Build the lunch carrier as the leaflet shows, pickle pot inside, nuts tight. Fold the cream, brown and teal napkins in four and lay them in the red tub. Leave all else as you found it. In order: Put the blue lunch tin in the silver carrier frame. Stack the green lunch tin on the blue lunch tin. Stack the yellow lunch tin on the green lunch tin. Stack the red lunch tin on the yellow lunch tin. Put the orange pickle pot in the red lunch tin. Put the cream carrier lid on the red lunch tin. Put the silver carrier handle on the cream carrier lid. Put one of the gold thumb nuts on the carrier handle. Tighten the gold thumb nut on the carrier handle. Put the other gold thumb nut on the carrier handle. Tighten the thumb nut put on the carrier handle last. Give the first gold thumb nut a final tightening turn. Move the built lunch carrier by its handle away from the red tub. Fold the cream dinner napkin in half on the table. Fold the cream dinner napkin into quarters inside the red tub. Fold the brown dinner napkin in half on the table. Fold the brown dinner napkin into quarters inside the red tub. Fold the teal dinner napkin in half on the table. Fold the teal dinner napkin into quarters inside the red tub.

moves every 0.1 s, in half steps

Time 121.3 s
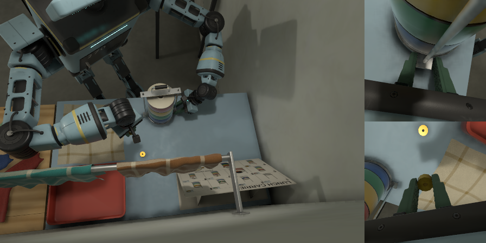C568 R471734330501600500431500427023e399675302 L519772373437577488482500598027e557703452

R507454526499468502500
R509456527500468500500e516472505
R508458529500466500500
R508458529500466500500
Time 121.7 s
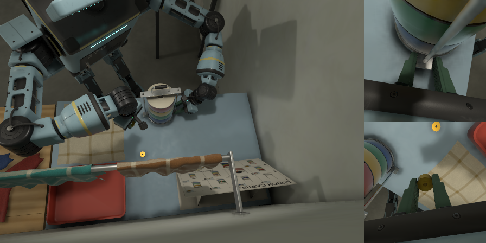C568 R473724336500600499452500412023e403670303 L519772373437577488482500598027e557703452

R509458527500468500500
R507458526500468500500
R508458529500466500500
R508458529500466500500
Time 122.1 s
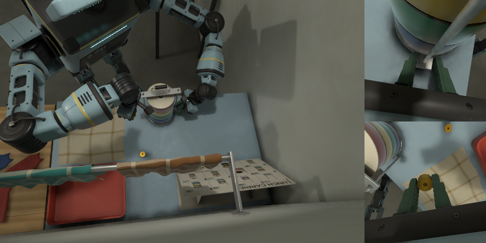C568 R474716341500600499472500404023e407665305 L519772373437577488482500598027e557703452

R508462529500468500500
R509470530500468500500
R511478532500466500500e524482512
R512486533500466500500
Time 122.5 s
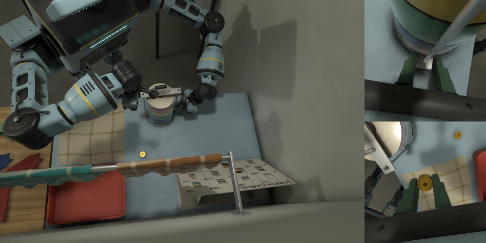C568 R476708349500600499501499400023e412662307 L519772373437577488482500598027e557703452

R511492537500468500500
R511496537500468500500
R511498537500466500500
R513500538500466500500
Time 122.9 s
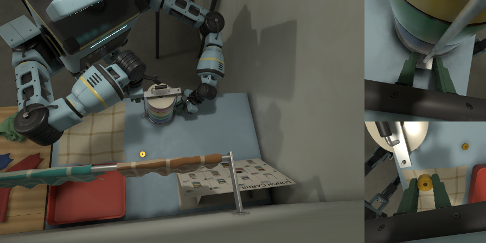C568 R479707357500600500526500403023e419661309 L519772373437577489482500598027e557703452

R513500538500468500500
R511498534500470500500
R509498530500472500500
R508498525500478500500
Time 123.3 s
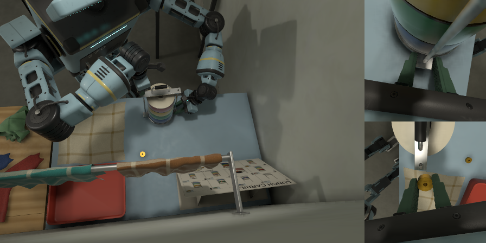C568 R481707364500600500548500412023e426662312 L519772373437577489482500598027e557703452

R506498518500486500500e514496508
R503500510500492500500e505494504
hold
hold
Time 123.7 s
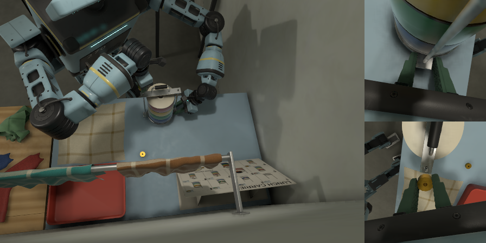C568 R482707367500600499554499416023e427661314 L519772373437577489482500598027e557703452

hold
R501506498
R503514500
R503522500
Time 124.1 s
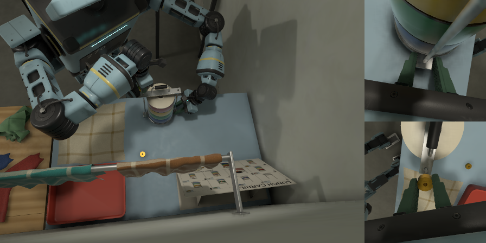C568 R483708367500600500554500416023e428662314 L519772373437577489482500598027e557703452

R503524500
R502524497
R501520498
R500516500
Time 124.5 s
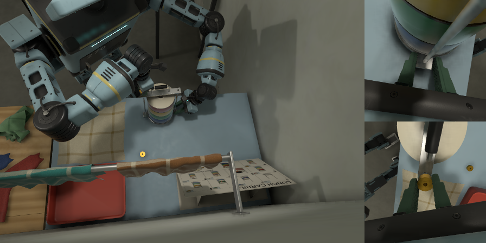C568 R483713366500600500554500416023e428665313 L519772373437577489482500598027e557703452

R500510500
R500508500
R500506500
R500506500
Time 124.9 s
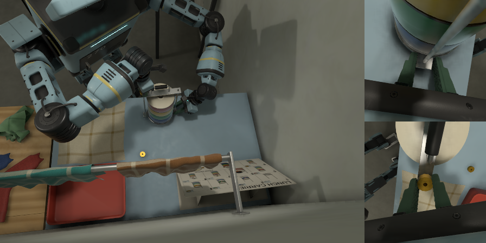C568 R483715366500600500554500416023e428666313 L519772373437577489482500598027e557703452

R500504500
R500502500
hold
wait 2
R500502500
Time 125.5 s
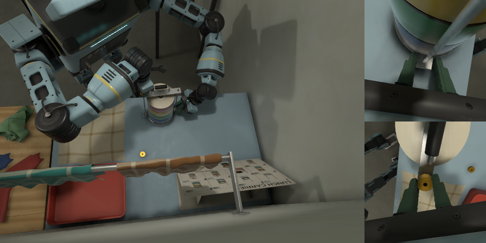C568 R483716366500600500554500416023e428666313 L519772373437577489482500598027e557703452

hold
R500504500
hold
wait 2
R500502500
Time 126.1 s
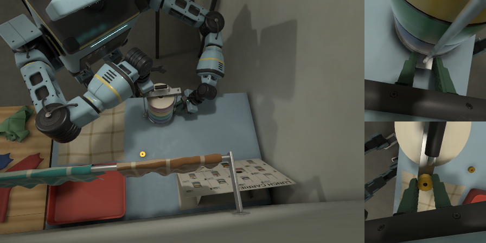C568 R483717366500600500554500416023e428667313 L519772373437577489482500598027e557703452

hold
R500502500
R500504500
hold
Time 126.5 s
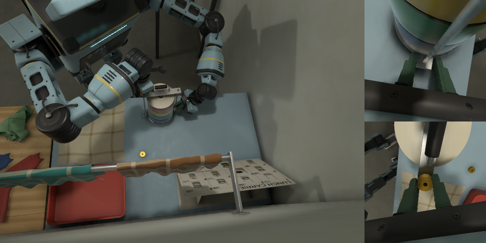C568 R483717366500600500554500416023e428667313 L519772373437577489482500598027e557703452

R500502500
R500502500
hold
R500502500
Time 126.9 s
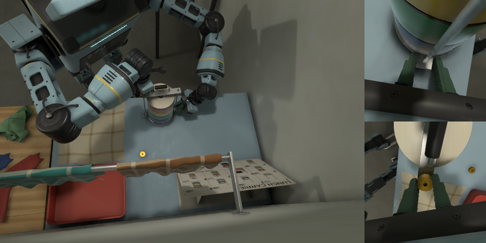C568 R483718366500600500554500416023e428667313 L519772373437577489482500598027e557703452

hold
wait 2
R500500500
R500502500
R500504500
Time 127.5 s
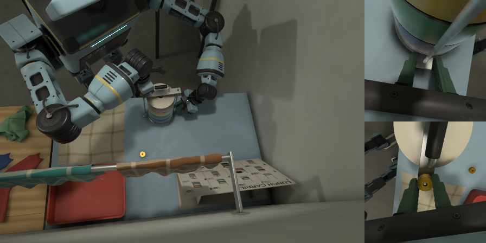C568 R483718366500600500554500416023e428668313 L519772373437577488482500598027e557703452

R500504500
R500502500
R500504500
R500506500
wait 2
R500508500500540500500e499492502
R500508500500578500500e497488500
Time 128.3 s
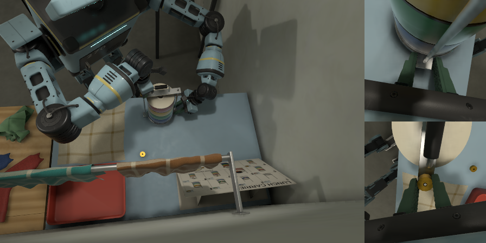C568 R483719367500600499544499410023e428667313 L519772373437577488482500598027e557703452

R500508500500592500500e497488500
R500508500502592501500e499490502
R500508500502592501500
R500506500500594500500
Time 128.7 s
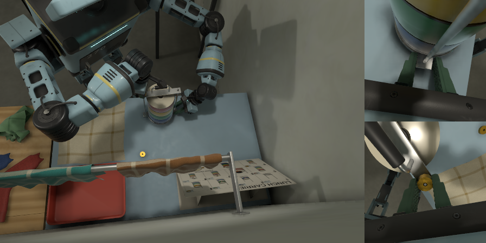C568 R483719366500600499477499403023e428664313 L519772373437577488482500598027e557703452

R500506500500594500500
R500506500502594501500
R500506500502594501500
R500506500500594500500e499484504
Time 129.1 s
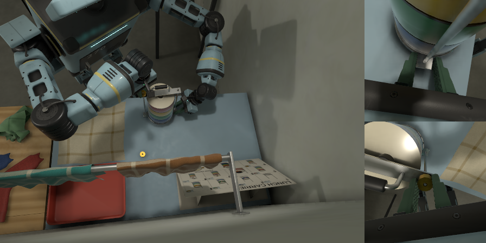C568 R483719366500600499420500440023e427662313 L519772373437577488482500598027e557703452

R500506500500594500500
R502506501502586501500
R502506501500554500500
R502506501501520498500
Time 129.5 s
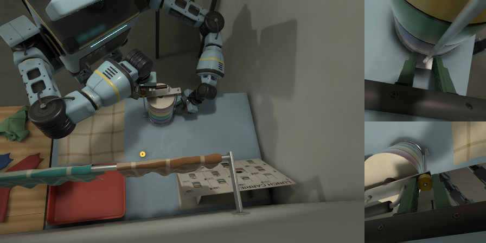C568 R483719366500600499400500494023e427659314 L519772373437577488482500598027e557703452

hold
hold
R502506501500538500500e499492502
R502506501500574500500
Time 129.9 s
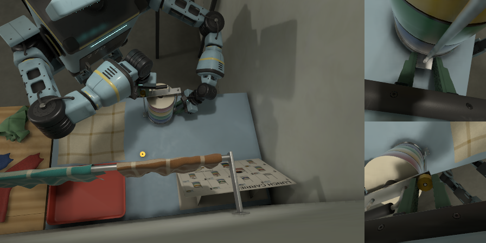C568 R483719366500600499400500507023e427658314 L519772373437577488482500598027e557703452

R502506501500586500500
R502506501500588500500e499480507
R502506501502590501500
R502506501502590501500
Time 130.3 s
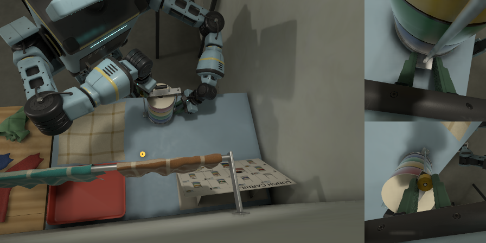C568 R483719366500600499425500566023e426654315 L519772373437577488482500598027e557703452

R502506501500588500500
R502506501501588498500e497478508
R502506501501590498500
R502506501500590500500
